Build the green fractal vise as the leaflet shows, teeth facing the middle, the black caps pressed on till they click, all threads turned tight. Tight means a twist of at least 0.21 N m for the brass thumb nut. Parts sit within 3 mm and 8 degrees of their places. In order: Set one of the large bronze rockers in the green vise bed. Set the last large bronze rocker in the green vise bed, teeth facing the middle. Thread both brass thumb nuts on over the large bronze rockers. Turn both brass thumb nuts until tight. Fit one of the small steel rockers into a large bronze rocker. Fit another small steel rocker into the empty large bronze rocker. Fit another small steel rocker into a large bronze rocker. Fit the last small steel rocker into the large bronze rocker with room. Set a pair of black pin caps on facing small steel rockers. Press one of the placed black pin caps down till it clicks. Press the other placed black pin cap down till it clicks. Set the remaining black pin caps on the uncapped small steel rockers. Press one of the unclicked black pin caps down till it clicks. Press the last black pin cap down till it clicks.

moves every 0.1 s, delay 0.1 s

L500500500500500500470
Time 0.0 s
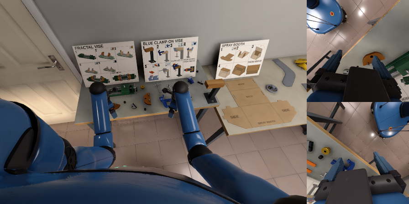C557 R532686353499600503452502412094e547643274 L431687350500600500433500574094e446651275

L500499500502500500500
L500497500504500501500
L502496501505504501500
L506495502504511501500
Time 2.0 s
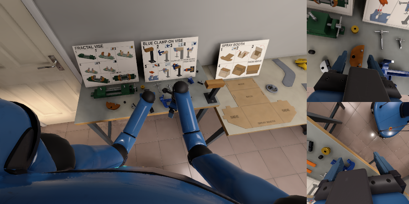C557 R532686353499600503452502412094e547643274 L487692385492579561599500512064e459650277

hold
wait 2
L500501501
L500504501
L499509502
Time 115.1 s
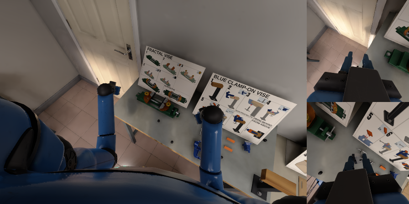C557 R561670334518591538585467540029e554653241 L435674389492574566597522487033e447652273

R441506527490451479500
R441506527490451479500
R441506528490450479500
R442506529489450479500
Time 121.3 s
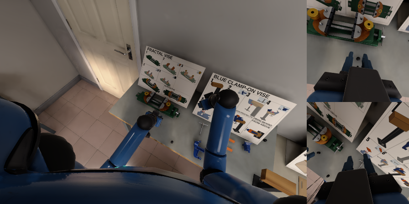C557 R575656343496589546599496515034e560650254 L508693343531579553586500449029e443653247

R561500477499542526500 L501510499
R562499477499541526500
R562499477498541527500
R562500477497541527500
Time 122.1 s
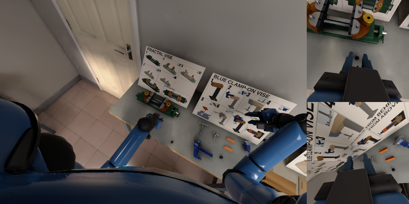C557 R630656322484584552520554419034e583646252 L508695342532579553586500448029e443652247

R561499477494539529500
R562499476493539529500
R559502477491538529500
R554505480490538530500
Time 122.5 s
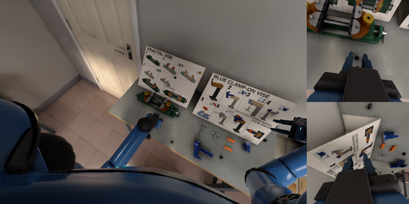C557 R657656312478581554448537423034e601638252 L508695343532579553586500448029e442652247

R543515484490534528500
R529531489491527523500
R516547494493518515500
R506559499496509507500
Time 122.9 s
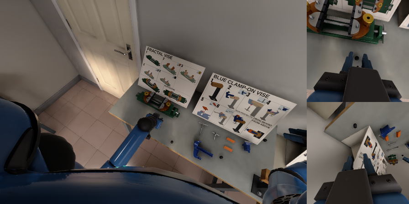C557 R671669307471579555414503450034e612630251 L508695343532579553586500448029e442652247

R500561501
R499555501499500500500
R499541501
R499523500
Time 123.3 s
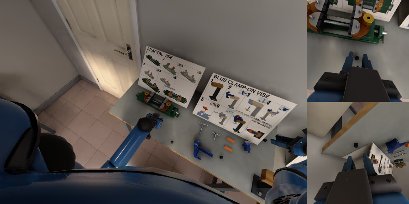C557 R672692307470579554412500452034e615627251 L508695342532579553586500448029e443652247

R499510500
hold
hold
hold
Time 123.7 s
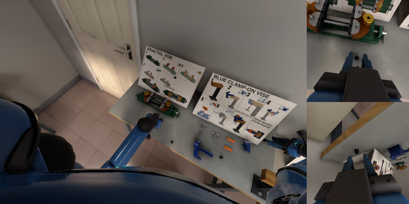C557 R672695307471579554412500452034e616627252 L508695343532579553586500448029e443652247

hold
hold
R500501501500500500495 L500501500
R499503502 L500503500
R498506505 L501506501
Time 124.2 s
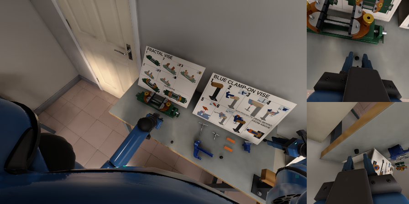C557 R672695307471579554412500452034e616626252 L508696343532579553586500448029e442652247

R497510507 L502508502
R497511508 L501510502
R497510508 L501510502
R497506505 L501507501
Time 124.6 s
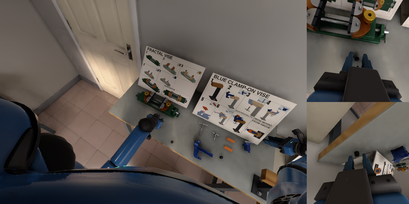C557 R670700310470579554412500452029e617624254 L509699343532579553586500448029e443653248

R498503502 L500503500
R499501501
hold
L500500500
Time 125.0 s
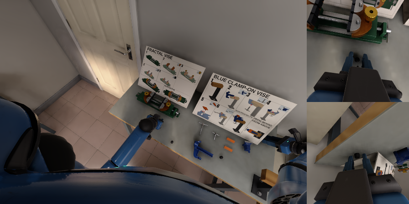C557 R670701311471579554412500452029e617624255 L509701344532579553586500448029e443653248

hold
hold
hold
R500500500500499500471 L500500499500500500470
hold
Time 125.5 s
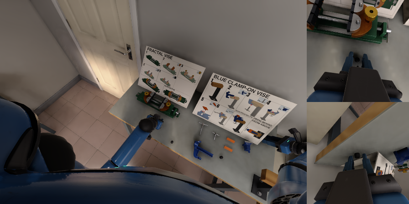C557 R670701311470579554413500451029e618623255 L509701344532579553586500448029e443653248

hold
hold
hold
hold
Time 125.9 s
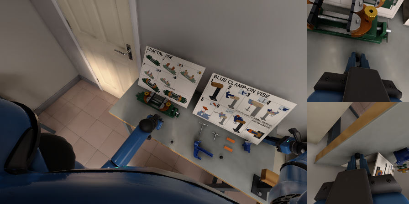C557 R670701311470579554413500451015e618623255 L509701343532579553586500448015e443653248

hold
hold
R500497500 L500498500
R500494500 L500494500
R500484500 L499483501
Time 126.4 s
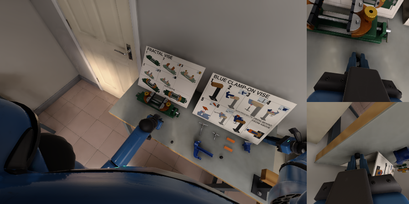C557 R670700311470579554413500451015e617624255 L509700343532579553586500448014e443653248

R499468499 L499470501
R500453497501501500500 L496462506500498500500
R503443494 L492460516500495500500
R503443491501499499500 L485468529500493500500
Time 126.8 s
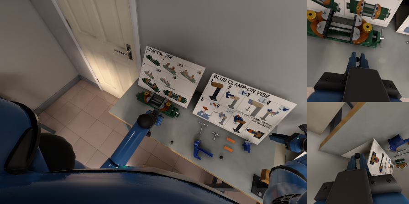C557 R671681310471579554412501452015e612630252 L507685347530579554587499451014e445653250

R501450488501498498500 L478481542500491500500
R490464491501497499500 L474492551500491501500
R475479498502496499500 L472498554500491501500
R459491508502495498500 L474501547501491500500
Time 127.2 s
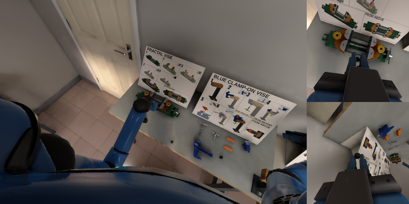C557 R665664307472579555414505449015e607634250 L496679368523579557593500463014e452653263

R447497516501495499500 L480503535501491500500
R440499520501495500500 L488504521500494500500
R439500522502495500500 L495504509500497500500
R439500522502495500500 L499503502
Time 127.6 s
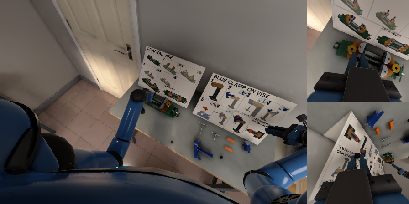C557 R641664315470579554418508443015e591644250 L490681378518579559596499472014e454652270

R440500522501494501500
R440500522500494502500
R439500523499494503500
R439500523499494502500
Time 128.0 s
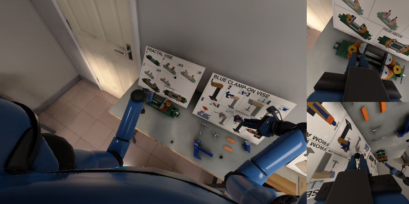C557 R613664325464578551424506436015e577649250 L490681379517579559596500472014e454652270

R439500523499494502500
R439500522498494502500
R440500523498494502500
R440500523499494502500
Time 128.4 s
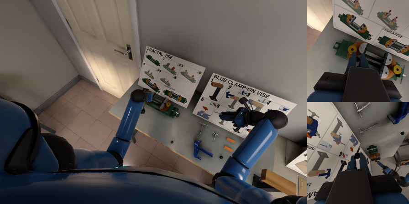C557 R586664334458579545430503429015e568650250 L490681379517579559596500472014e454652270

R440500523499494501500
R439500523499494501500
R439500523499494501500
R439500523500494501500
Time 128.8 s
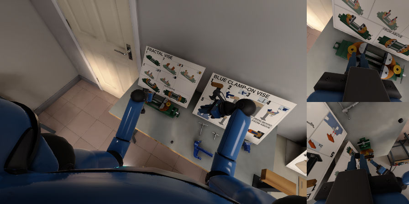C557 R559664344453579539436500423015e562650253 L490681379517579559596500472014e454652270

R439500524500495500500
R440500523500495500500
R441499523500495501500
R447500521500495501500
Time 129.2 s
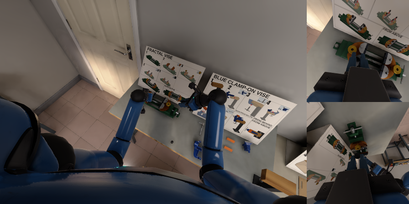C557 R533664354450579535443500418015e557649260 L490681379517579559596500472014e454652270

R456502517501495500500
R469510512501496500500
R483520507500497500500
R494527504
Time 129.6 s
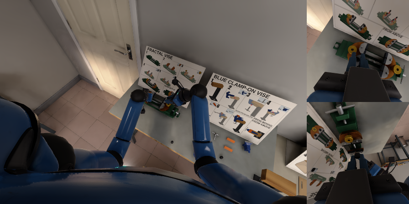C557 R518669359448579532448500414015e553647265 L490681378517579559596500472014e454652270

R499530501
R500526500
R500517500
R500508500
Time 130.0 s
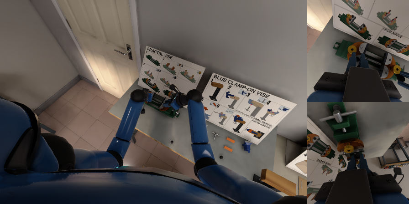C557 R518680360448579532449500414015e553648263 L490681379517579559596500472014e454652270

hold
hold
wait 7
R497500501
R494501502 L499500500
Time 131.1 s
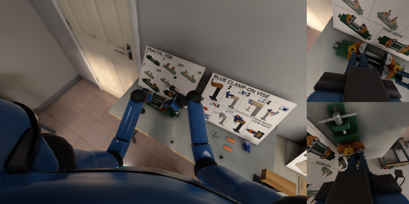C557 R518680360448579532448500414015e553648263 L490681379517579559596500472014e454652270

R490503505 L499502500501500500500
R488504507 L499504500
R491503505 L499505500
R495503502 L500505500
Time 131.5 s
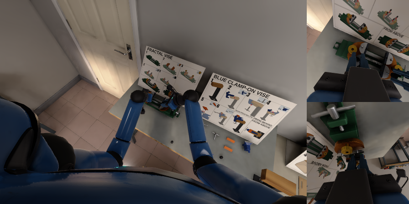C557 R513681362448579532448500414015e551647265 L490683379517578560596500472014e454652269

R499504501 L500503500
R500506500 L500502500
R501505500
R500503499
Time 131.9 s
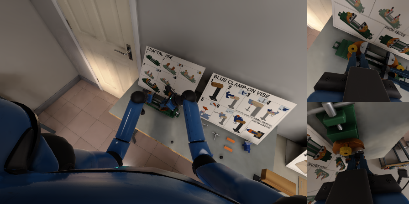C557 R512684363448579532448501414015e551647265 L490684379517578560596500472014e454652269

R500501500 L500500500
hold
hold
R500500500500500500510 L500500500500500500510
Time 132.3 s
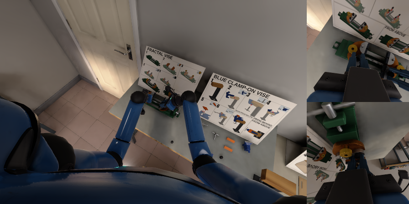C557 R513684363448579532448500414015e551647265 L490684379517578560596500472014e454652269

R500500500500500500508 L500500500500500500508
hold
hold
hold
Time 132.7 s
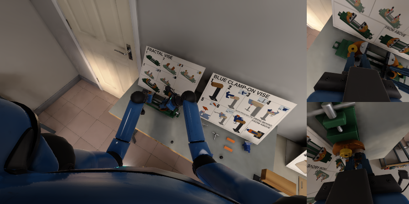C557 R513684363448579532448500414025e551647265 L490684379517578560596500472022e454652269

R500497499 L500498500
R500494499 L500496500
R500489500 L500493500
R499486500 L500491499499500500500
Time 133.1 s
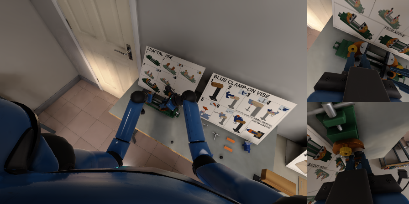C557 R513682362448579532448500414023e551647265 L490683379517578560596500472022e454652269

R497489497 L501492499495500501500
R493493492 L502496498489500503500
R488497485 L505501496477500507500
R483499480500500501500 L507502494467500510500
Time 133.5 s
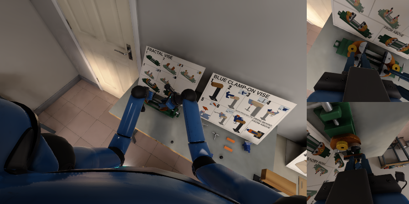C557 R510678359448579532448501414023e551648263 L491681378513589544596500472022e458650279

R484503481 L507502494465500511500
R487505485 L506503494469500509500
R492504491 L503503496481500506500
R496503495 L500503498492500503500
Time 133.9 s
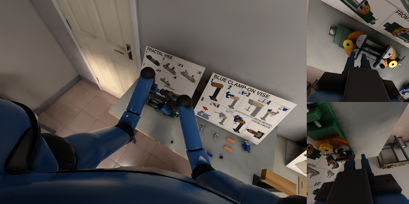C557 R504680352447579532448500414023e549650256 L493682375500600502596500472022e466640300

L499504498
L500504499
R500500500 L500503500
L500503500
